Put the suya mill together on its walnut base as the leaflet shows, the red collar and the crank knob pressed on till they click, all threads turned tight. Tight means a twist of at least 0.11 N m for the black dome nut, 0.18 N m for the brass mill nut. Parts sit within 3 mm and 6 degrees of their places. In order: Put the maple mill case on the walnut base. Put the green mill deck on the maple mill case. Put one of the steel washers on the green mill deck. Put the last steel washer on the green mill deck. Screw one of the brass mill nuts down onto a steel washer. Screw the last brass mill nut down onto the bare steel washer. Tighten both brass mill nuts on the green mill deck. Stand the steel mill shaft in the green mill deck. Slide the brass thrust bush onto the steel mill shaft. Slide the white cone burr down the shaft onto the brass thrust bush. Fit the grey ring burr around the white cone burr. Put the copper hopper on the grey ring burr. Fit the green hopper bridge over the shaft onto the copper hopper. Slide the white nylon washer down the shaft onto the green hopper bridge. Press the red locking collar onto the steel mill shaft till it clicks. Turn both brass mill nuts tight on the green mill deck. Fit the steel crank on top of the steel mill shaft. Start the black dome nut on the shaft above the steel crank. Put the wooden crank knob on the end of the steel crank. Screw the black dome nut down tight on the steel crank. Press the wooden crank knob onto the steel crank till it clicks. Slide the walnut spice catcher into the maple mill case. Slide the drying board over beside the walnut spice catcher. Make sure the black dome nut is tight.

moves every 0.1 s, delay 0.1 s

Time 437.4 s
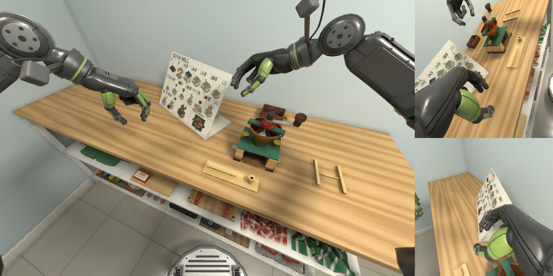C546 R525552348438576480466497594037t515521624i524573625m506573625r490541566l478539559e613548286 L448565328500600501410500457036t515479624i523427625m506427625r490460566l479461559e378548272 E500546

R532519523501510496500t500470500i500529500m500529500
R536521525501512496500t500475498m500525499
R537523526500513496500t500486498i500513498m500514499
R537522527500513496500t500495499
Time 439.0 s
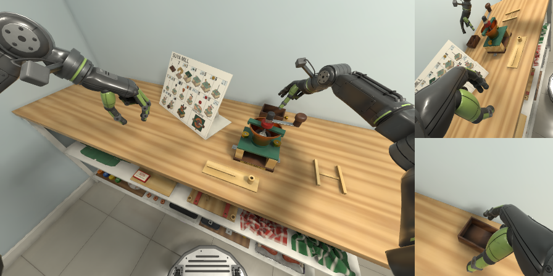C546 R587592397460590516538501592096t515488623i524606624m506606625r490541566l478539559e609555290 L448565328499600501410500457036t515479624i523427625m506427625r490460566l479461559e378548271 E500546

R516516512499507497500
R513520509
R508520505
R502517501
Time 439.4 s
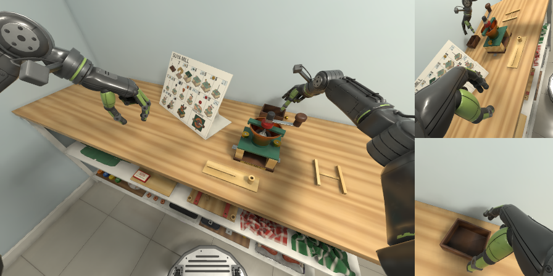C546 R594601403464591518546501589096t515488623i524606624m506606625r490541566l478539559e603558295 L448564328500600501410500457036t515479624i523427625m506427625r490460566l479461559e378548271 E500546

R500508499
hold
hold
hold
hold
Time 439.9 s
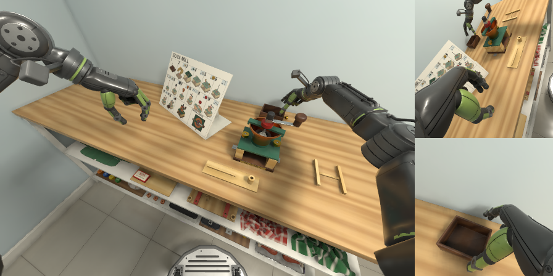C546 R595604403464591518546500589096t515488623i524606624m506606625r490541566l478539559e602560296 L448564328500600501410500457036t515479624i523427625m506427625r490460566l479461559e378548271 E500546

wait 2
R499511499
R498523499500501501500t500503501i500497501m500497500
R498525499
R500518499
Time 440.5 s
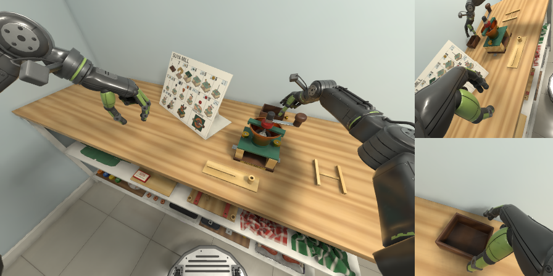C546 R594610404463591518546501589096t515488623i524605624m506605625r490541566l478539559e601563296 L448564328500600501410500457036t515479624i523427625m506427625r490460566l479461559e378548271 E500546

R500509498
hold
hold
Rt500507500i500494500m500495500
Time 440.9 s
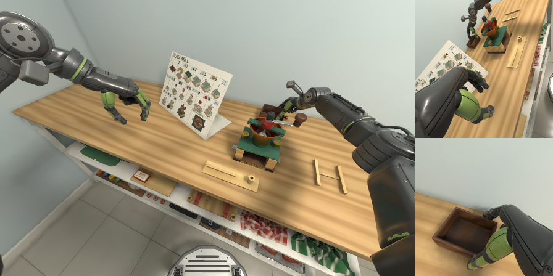C546 R594615404463591518547501588096t515491624i524603625m506603625r490541566l478539559e600565296 L448564328500600501410500457036t515479624i523427625m506427625r490460566l479461559e378548271 E500546

hold
Rt500506500i500495500m500495500
Rt500501500i500501500m500495500
Rm500495500
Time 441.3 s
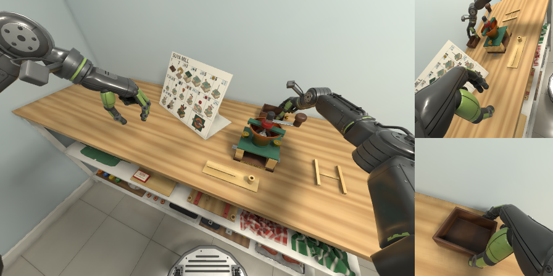C546 R594615404463591518547501588088t515496624i524599625m506597625r490541566l478539559e600565296 L448564328500600501410500457036t515479624i523427625m506427625r490460566l479461559e378548271 E500546

Rt500509501i500496500m500498500
Rt500518501i500491501m500495500r500500497l501500498
Rt501525501i499489501m500491500
Rt501524501i499488502m500489501r500500497l501500497
Rt501524500i499487501m500488500r500500497
Rl500500498
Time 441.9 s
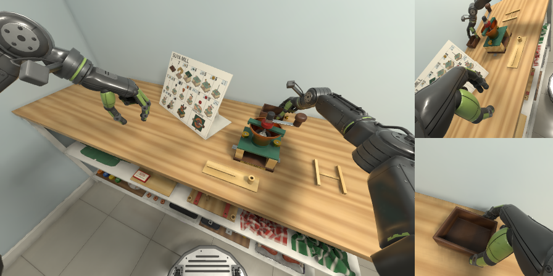C546 R594615403463591518547501588084t515499624i524597625m506598625r490540563l479539557e600565296 L448564328500600501410500457036t515479624i523427625m506427625r490460566l479461559e378548271 E500546

Rr500500497l500500498
hold
R500495498r500501497l500501498
R500482498
R500467499501501500500r500501497l500501498
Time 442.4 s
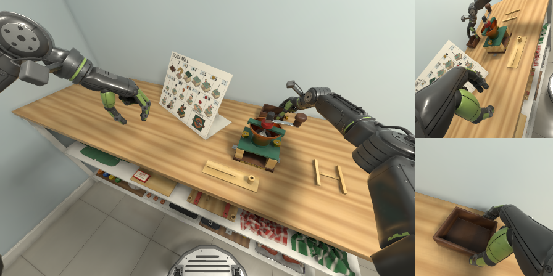C546 R594614403463591518547501588084t515499624i524597625m506597625r490541559l479540554e601565296 L448564328500600501410500457036t515479624i523427625m506427625r490460566l479461559e378548271 E500546

R500457499501504500500e504478499
R499454497500508500500
R499450497500512500500r500501499l500501499
R499447497500514500500
